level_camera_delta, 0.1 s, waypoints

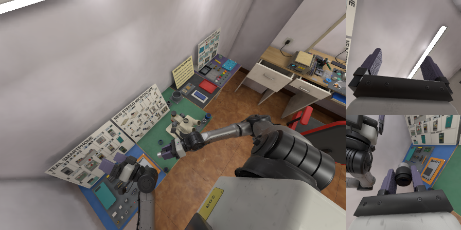R -42 631 98, -91 28 -31, -9 60 80, 36. L -255 513 50, -90 -16 41, -1 -93 -37, 94. Base. Camera 971, 0 89 46, 100 0 0

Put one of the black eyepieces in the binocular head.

R543489529484526501486 L499500500501500500500 B500500500
